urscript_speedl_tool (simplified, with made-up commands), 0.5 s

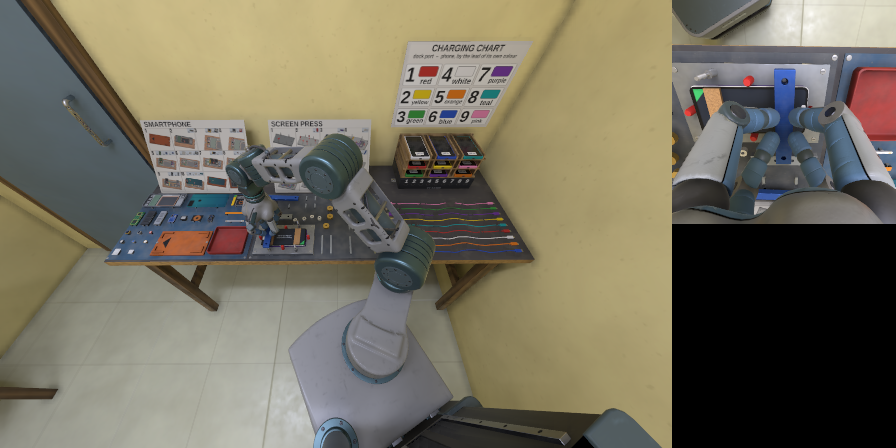R -242 641 480, 0 100 0, -72 0 69, 21, tips 0 -20 158, 21 0 158, 0 20 158, -21 0 158. Base. Head -27 52. Camera 717, 0 79 62, 100 0 0

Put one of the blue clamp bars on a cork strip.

speedl(in_tool([0.000, 0.001, 0.024, 0.00, 0.00, 0.00]), a=5)
rq_move(244)
set_thumb([0.000, 0.000, 0.000])
set_index([0.000, 0.000, 0.000])
set_middle([0.000, 0.000, 0.000])
set_ring([0.000, 0.000, 0.000])
set_base([0.000, 0.000, 0.000])
set_head([0.00, 0.00])
